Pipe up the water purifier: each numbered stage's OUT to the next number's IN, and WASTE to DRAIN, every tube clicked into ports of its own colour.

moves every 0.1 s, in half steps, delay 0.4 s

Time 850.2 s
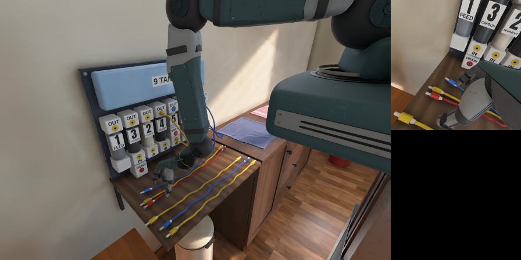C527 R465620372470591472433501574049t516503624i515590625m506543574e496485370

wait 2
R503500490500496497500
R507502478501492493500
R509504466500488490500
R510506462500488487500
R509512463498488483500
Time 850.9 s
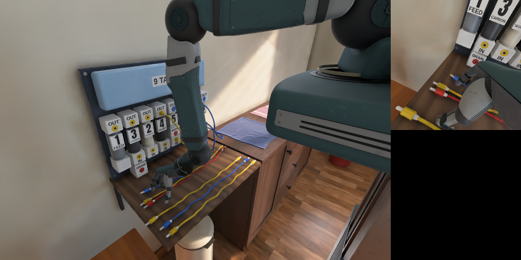C527 R464623371471592472431500572049t516503624i515590625m506543574e496488369

R506518469498490480500
R503522480497492482500
R502520488497496485500
R511512486497496490500
R523502480500496497500
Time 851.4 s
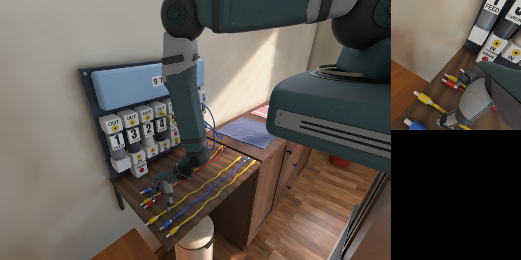C527 R467625363485594469425509565049t516503624i515590625m506543574e494486363

R530500475500496500500
R530500475500496500500
R529500477500494500500
R527500476
R528500474500494500500
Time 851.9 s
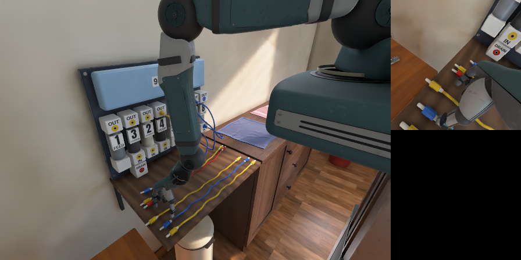C527 R471629358495594468423517561049t516503624i515590625m506543574e494487361

R529500477
R517500485500498500500
hold
hold
hold
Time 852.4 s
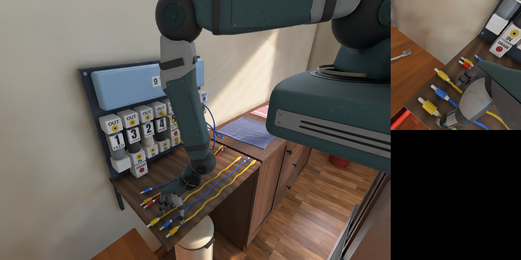C527 R479629352497595468420517558049t516503624i515590625m506543574e493488357

R496484505t500504496i500492490
R492470514500502503500t501510489i501488483
R484472523501506506500t500511483i501490484
R481484531501508508500t500509486i501492491
R479494532501508508500t500509492i501490498
